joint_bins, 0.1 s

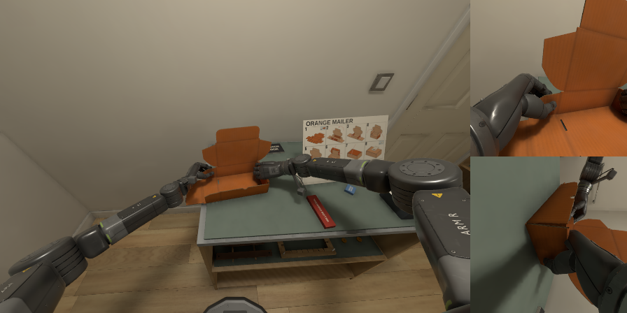R joints 87 33 -120 67 -4 24 27, 629 -131 837, 70 18 -69, -26 97 -1, 4, tips 14 44 123, 21 63 123, 4 62 125, -12 62 121, -28 66 109. L joints 43 38 -62 85 -18 -18 123, 619 115 857, 45 -68 -59, -89 -26 -38, 0, tips 20 -41 123, 22 -57 127, 3 -52 125, -12 -47 122, -26 -48 108. Torso joints 296. Base. Head 0 38. Camera 95 1 1397, 76 0 -64, 0 -100 0

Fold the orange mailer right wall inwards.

128 128 128 128 128 128 128 0 128 128 128 128 128 128 128 128 128 128 128 128 128 128 128 128 128 128 128 128 128 128 0 128 129 128 128 126 128 128 128 128 128 127 128 128 127 128 128 128 128 128 128 128
